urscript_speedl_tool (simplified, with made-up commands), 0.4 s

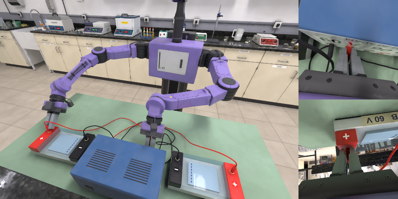R -485 501 451, -10 63 -77, 99 0 -13, 11. L 4 529 339, -15 84 -51, -96 -1 27, 11. Base. Camera 583, 0 59 80, 100 -1 0

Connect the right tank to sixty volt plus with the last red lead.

right: speedl(in_tool([-0.018, -0.001, -0.022, 0.00, 0.01, 0.01]), a=5)
right: rq_move(185)
left: speedl(in_tool([-0.016, -0.001, -0.014, 0.01, 0.00, 0.01]), a=5)
left: rq_move(185)
set_base([0.001, 0.000, -0.001])
